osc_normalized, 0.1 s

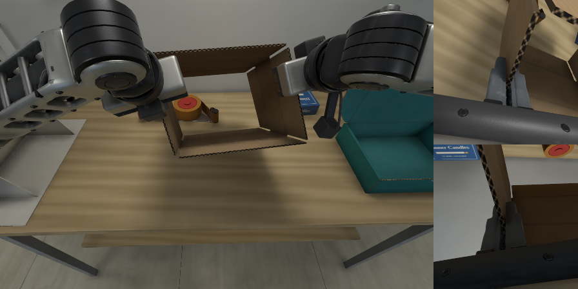R 490 -138 337, 78 12 -62, -26 95 -15, 3. L 438 106 316, 62 4 -78, 26 -95 16, 3. Base. Head 0 49. Camera 118 0 564, 66 0 -75, 0 -100 0

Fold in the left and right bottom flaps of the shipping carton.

[0.003, 0.019, 0.020, -0.144, 0.111, 0.159, 1.00, -0.038, -0.006, 0.033, -0.149, 0.109, 0.163, 1.00, 0.000, 0.000, 0.000, 0.000, 0.000]
